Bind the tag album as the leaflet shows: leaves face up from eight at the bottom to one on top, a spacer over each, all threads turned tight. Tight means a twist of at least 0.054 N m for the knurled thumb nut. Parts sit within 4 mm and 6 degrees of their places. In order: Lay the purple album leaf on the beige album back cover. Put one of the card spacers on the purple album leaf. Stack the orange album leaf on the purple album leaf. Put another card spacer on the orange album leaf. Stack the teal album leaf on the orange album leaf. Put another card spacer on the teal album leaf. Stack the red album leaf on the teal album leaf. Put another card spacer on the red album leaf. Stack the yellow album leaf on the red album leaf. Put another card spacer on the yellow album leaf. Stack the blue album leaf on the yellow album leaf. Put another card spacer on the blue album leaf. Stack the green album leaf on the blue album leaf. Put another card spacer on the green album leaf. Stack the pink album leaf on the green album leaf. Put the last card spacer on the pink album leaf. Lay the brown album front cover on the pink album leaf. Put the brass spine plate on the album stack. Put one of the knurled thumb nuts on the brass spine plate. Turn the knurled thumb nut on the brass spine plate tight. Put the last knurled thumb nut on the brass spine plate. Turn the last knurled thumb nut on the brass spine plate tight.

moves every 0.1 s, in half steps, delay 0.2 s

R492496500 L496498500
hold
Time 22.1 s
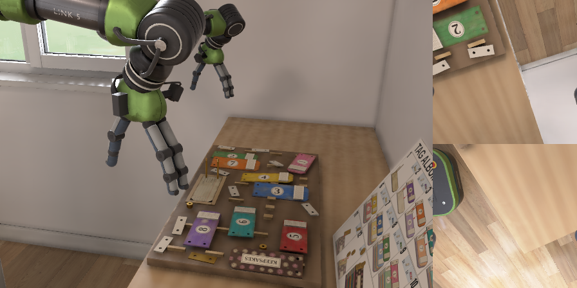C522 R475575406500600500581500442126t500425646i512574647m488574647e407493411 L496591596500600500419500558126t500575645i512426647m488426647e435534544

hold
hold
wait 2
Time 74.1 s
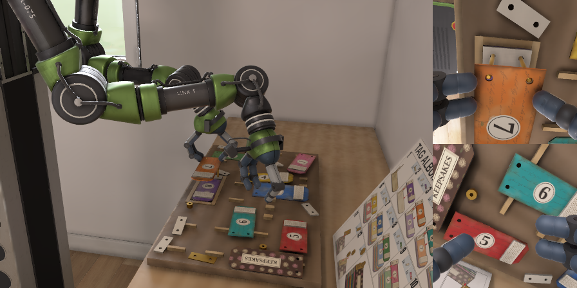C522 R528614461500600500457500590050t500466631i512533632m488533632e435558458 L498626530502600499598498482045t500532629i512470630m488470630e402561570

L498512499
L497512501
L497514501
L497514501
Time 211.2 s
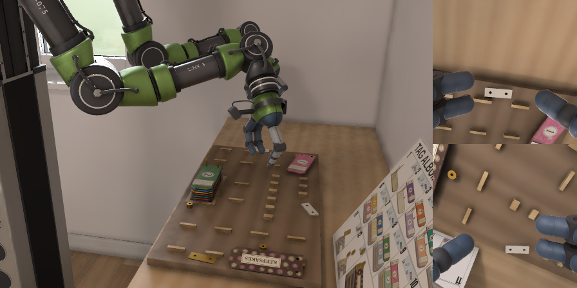C522 R530598474500600500462500592051t500465631i512533632m488533633e441555464 L542605612500600500600500491050t500534631i512467632m488467632e449560573

B500490500
B500475500
B500460500
B500453500
B500455500
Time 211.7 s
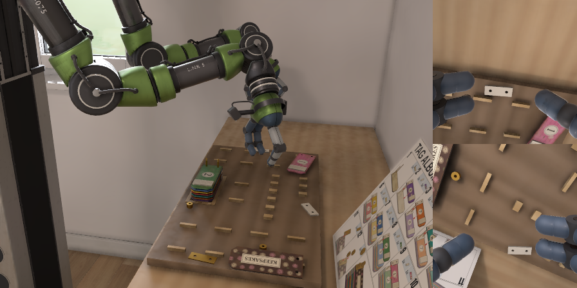C522 R529598471500600499462501592051t500465631i512533632m488533633e440555459 L542606609500600499600500491050t500534631i512467632m488467632e448560569

B500465500
B500482500
L501508519
hold
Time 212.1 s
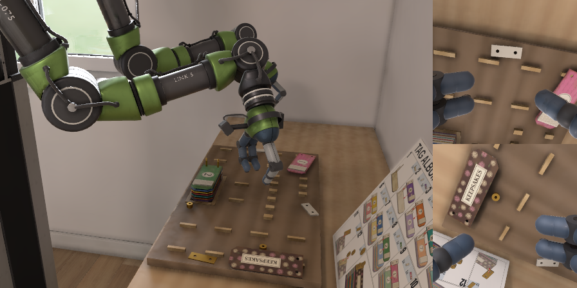C522 R525599449500600501462499593051t500465631i512533632m488533633e437556442 L537604587500600501600500490050t500534631i512467632m488467632e444560551

hold
hold
hold
hold
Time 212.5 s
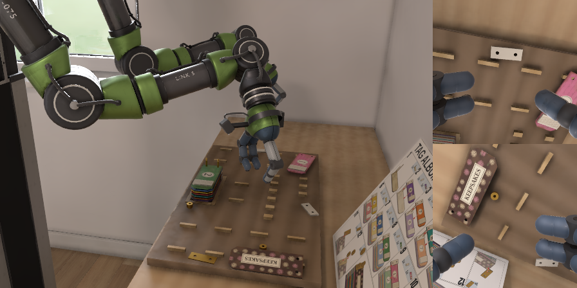C522 R526598453500600499462501592051t500465631i512533632m488533633e437555441 L538606591500600499600500491050t500534631i512467632m488467632e444560550

hold
hold
hold
hold
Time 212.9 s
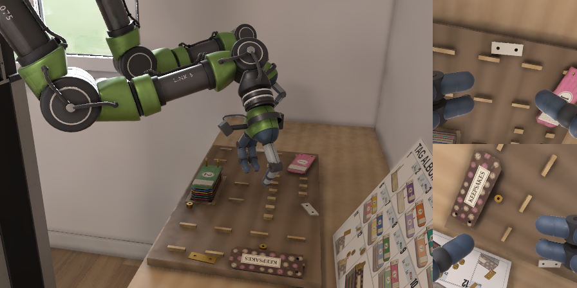C522 R525599450500600500462500593051t500465631i512533632m488533633e437555441 L537604588500600500600500490050t500534631i512467632m488467632e444560550

hold
hold
hold
hold
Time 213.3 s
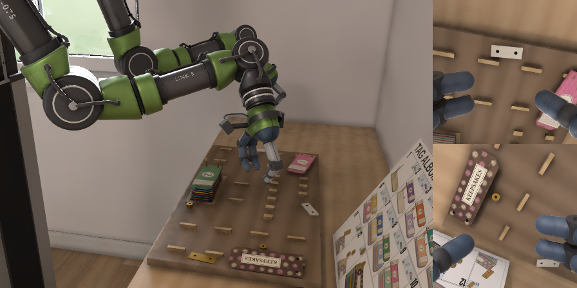C522 R526598451500600500462500592051t500465631i512533632m488533633e437555441 L538605589500600500600500491050t500534631i512467632m488467632e444560550

R497506501e504506502 L497506501e504506502
R499522502e504522502 L499522502e504522502
R497542501e502540501 L497540501e502540501
R498556499e502552501 L498554499e502552501
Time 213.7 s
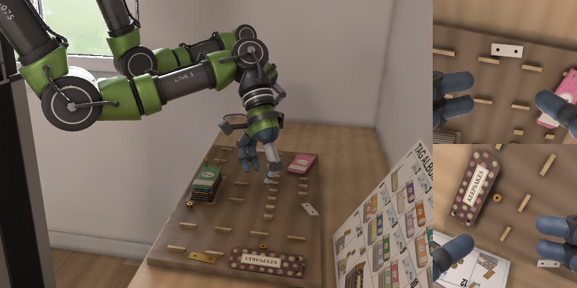C522 R525599451500600500462500592051t500465631i512533632m488533633e437556441 L538605589500600500600500491050t500534631i512467632m488467632e444560550

R497560496e502556501 L497560496e502558501
R497554496e502558501 L497554496e502558501
R497540496e502546501 L497540496e502546501
L498520499
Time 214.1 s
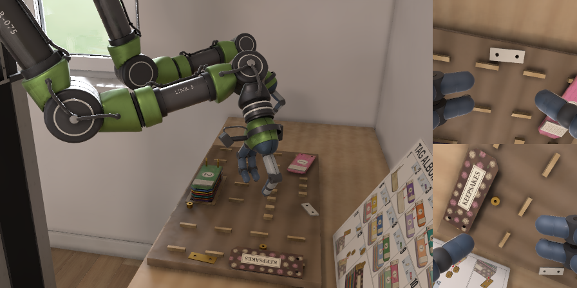C522 R525606451500600500462500592051t500465631i512533632m488533633e437562441 L538613589500600500600500491050t500534631i512467632m488467632e444567550

hold
hold
hold
L497510496
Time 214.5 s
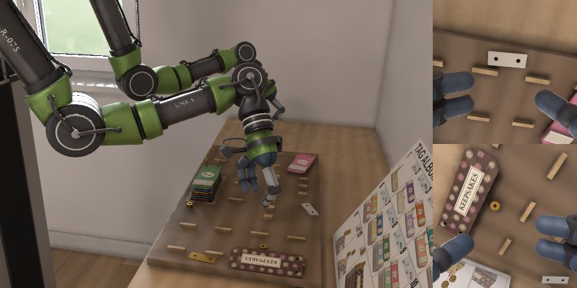C522 R525611451500600500462500592051t500465631i512533632m488533633e437568441 L538618589500600500600500491050t500534631i512467632m488467632e444573550

L497524496501500498500
L498548495
L498566495500500496500
L498566495
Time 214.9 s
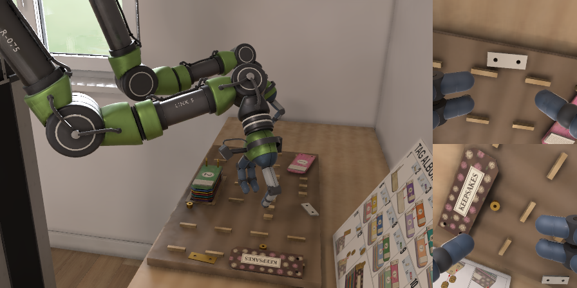C522 R525611451500600500462500592051t500465631i512533632m488533633e437568441 L538620589500600500600500491050t500534631i512467632m488467632e444573550

L496554495500500496500
L497532496
L497516496
hold
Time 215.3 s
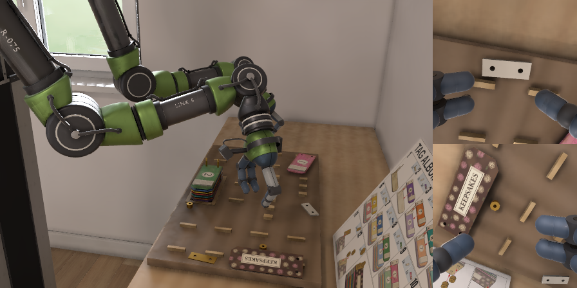C522 R525611451500600500462500592051t500465631i512533632m488533633e437568441 L538629588502600500600498491050t500534631i512467632m488467632e443574549

hold
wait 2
L497502501
L497510501499500502500
L499522502
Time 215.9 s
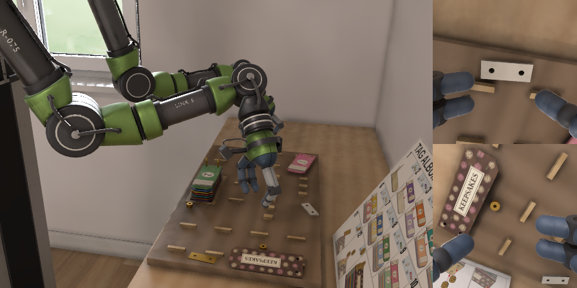C522 R525611451500600500462500592051t500465631i512533632m488533633e437568441 L538631588502600500600498491050t500534631i512467632m488467632e442574549

L499534502497502501500
L499544502
L498546499
L498538499500500500500
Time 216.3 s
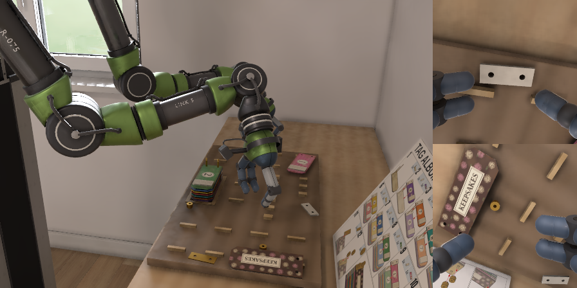C522 R525611451500600500462500592051t500465631i512533632m488533633e437568441 L538634588502600499600498490050t500534631i512467632m488467632e443573550

L496526498
L499514497
hold
L497504496
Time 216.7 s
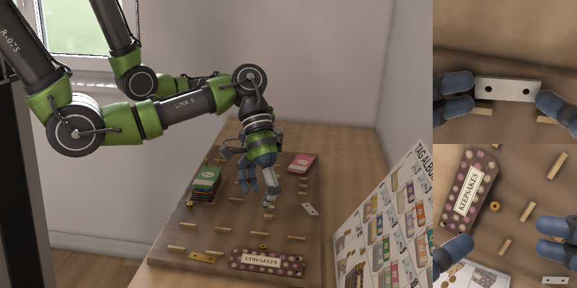C522 R525611451500600500462500592051t500465631i512533632m488533633e437568441 L538640589501600499599498490050t500534631i512467632m488467632e444573550

Lt500496499i500504499m500504499
R498498499 Lt500495499m500505499
Lt500496499i500504499
Lt500497499i500499500m500499500
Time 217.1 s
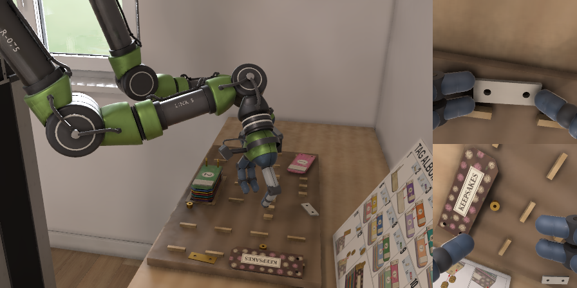C522 R525611451500600500462500592051t500465631i512533632m488533633e437568441 L538641589501600499599499490048t500533631i512468632m488468631e444573550

Li500499500m500499500
Lt500495498i500501499m500501499
Lm500502499
Li500502499
Li500503499m500503499
Lt500495498i500504499m500504499
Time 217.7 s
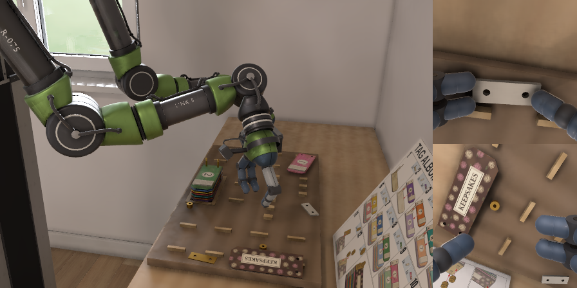C522 R525611451500600500462500592051t500465631i512533632m488533633e437568441 L538641589502600499599498490045t500530630i512468631m488468631e444573550

Lt500494498
hold
Lt500493498i500505499m500505499
Lt500492497
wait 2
L496498498t500490496i500507498m500507498
L498496499
L498492499t500489496i500508498m500508498
L498488499t500488495
L496476498i500509497m500509497
L494460495
L484428478501502498500t500487495i500510497m500510497
L470402455
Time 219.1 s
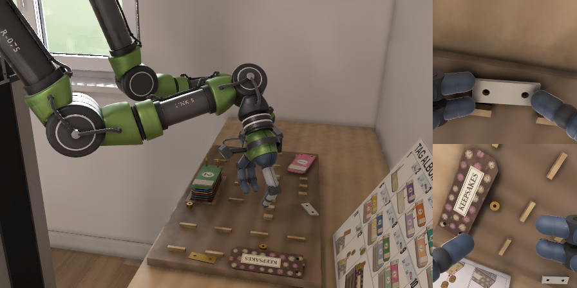C522 R525611451500600500462500592051t500465631i512533632m488533633e437568441 L538640589501600499599498490045t500530629i512468631m488468631e444573550

L443398418500504500500t500486493i500511496m500511496
L419410383500504500500
L399442352500506500500
L386468334500508500500
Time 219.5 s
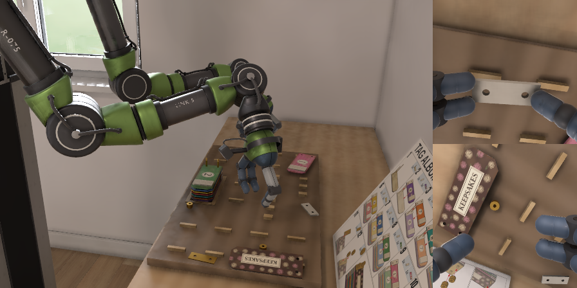C522 R525611451500600500462500592051t500465631i512533632m488533633e437568441 L535628583502600499599498489045t500530629i512468631m488468631e438575547

L381486327500508500500
L379494326499508502500
L386498339499506502500
L397500356499506502500
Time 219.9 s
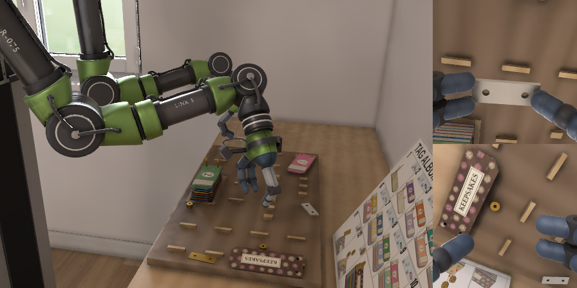C522 R525611451500600500462500592051t500465631i512533632m488533633e437568441 L519621560503600500599497485045t500530629i512468631m488468631e418577536

L422506389
L445512424500504500500
L469512456
hold
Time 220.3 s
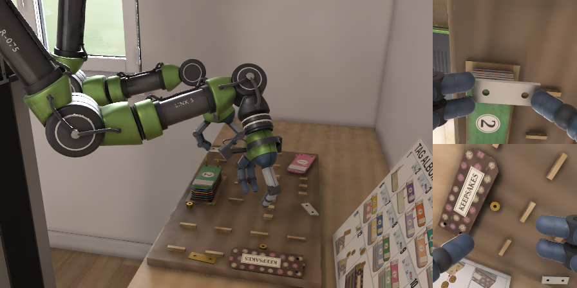C522 R525611451500600500462500592051t500465631i512533632m488533633e437568441 L503621537502600500598498482045t500530629i512468631m488468631e398575536

hold
hold
L496500498498500499500t500485494i500512496m500512496
hold
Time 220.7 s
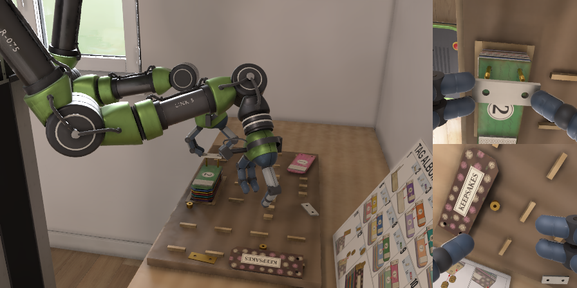C522 R525611451500600500462500592051t500465631i512533632m488533633e437568441 L499622532502600500598498481045t500530629i512468631m488468631e394574538

hold
hold
L498500504
L501502507502500501500
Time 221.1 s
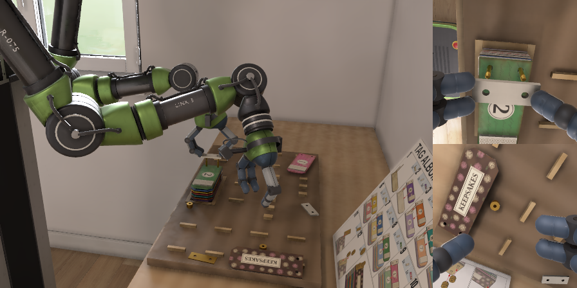C522 R525611451500600500462500592051t500465631i512533632m488533633e437568441 L499622532502600500598498482045t500530629i512468631m488468631e394574537

L500504509
L501504512
L498506508
L498506504
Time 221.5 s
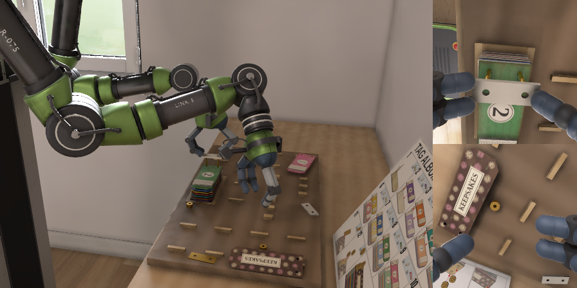C522 R525611451500600500462500592051t500465631i512533632m488533633e437568441 L499623533502600500598498481045t500530629i512468631m488468631e394574537

L497508501
L498510499
L498510499
L498512499
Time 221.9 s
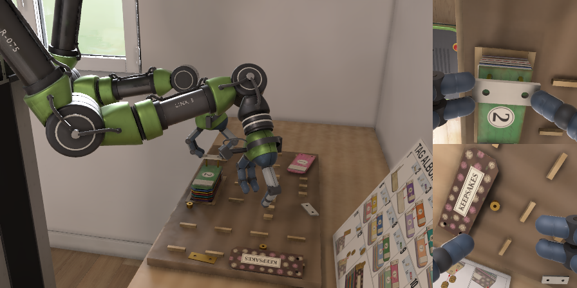C522 R525611451500600500462500592051t500465631i512533632m488533633e437568441 L499624534502600500598498482045t500530629i512468631m488468631e394574537

L498512499
L498512499
L498512499
L498512499
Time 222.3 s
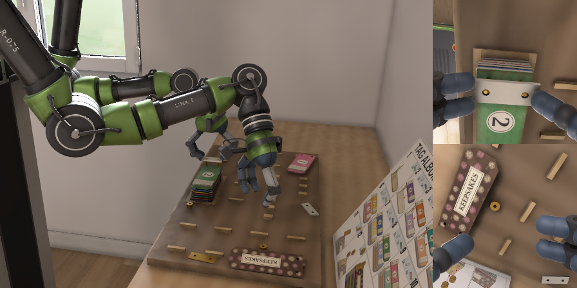C522 R525611451500600500462500592051t500465631i512533632m488533633e437568441 L499626534502600500598498482045t500530629i512468631m488468631e394574537

L498512499
L498512499
L497514501
L497512501
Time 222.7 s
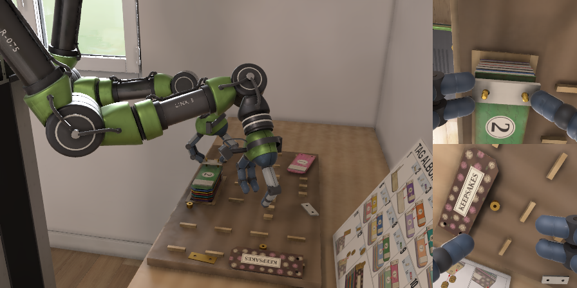C522 R525611451500600500462500592051t500465631i512533632m488533633e437568441 L499628534502600500598498482045t500530629i512468631m488468631e394574537

L497508501
L498504499500500500500
hold
hold
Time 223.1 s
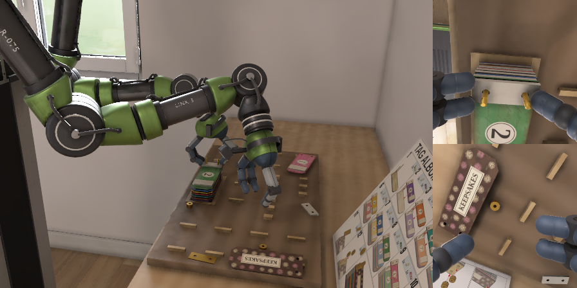C522 R525611451500600500462500592051t500465631i512533632m488533633e437568441 L499630534502600500598498482045t500530629i512468631m488468631e394574537

hold
L498500499t500492497i500506498m500507498
Lt500501500i500501500m500501500
Lt500502500i500498502m500498502
L498498499t500503501i500497505m500497505
L498494499t500505504i500497504m500497504
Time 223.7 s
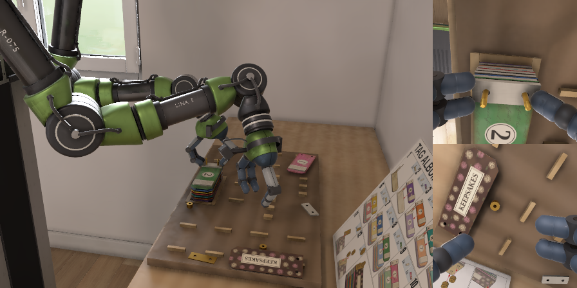C522 R525611451500600500462500592051t500465631i512533632m488533633e437568441 L499631534502600500598498481045t500530629i512468631m488468631e394574537

L498488499i500499501m500499501
L498478499
L499468502
L504458505
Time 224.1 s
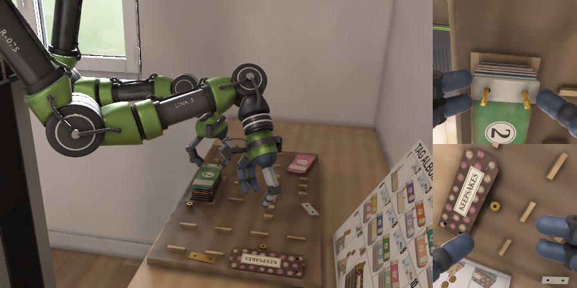C522 R525611451500600500462500592051t500465631i512533632m488533633e437568441 L499630534502600500598498481053t500535633i512465635m488465635e394574537

L517454511500502500500
L546464524500504500500t500497499i500502500m500502500
L576478540500508500500t500499500i500501500m500501500
L611490560500512500500t500497499i500502499m500502499
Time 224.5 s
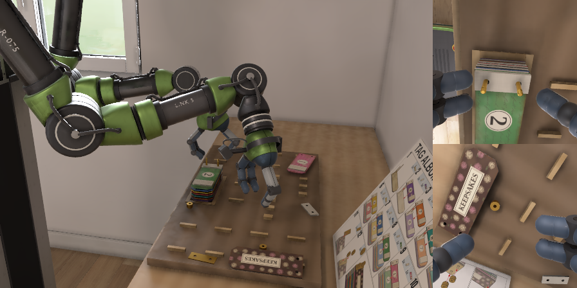C522 R525611451500600500462500592051t500465631i512533632m488533633e437568441 L501624535502600500598498481053t500536633i512465634m488465634e395574537

L637496574500514500500t500495499i500504499m500504499
L656496586500514500500t500493498i500505499m500505499
L665496591500516500500t500502499i500499499m500499499
L667494592500516500500
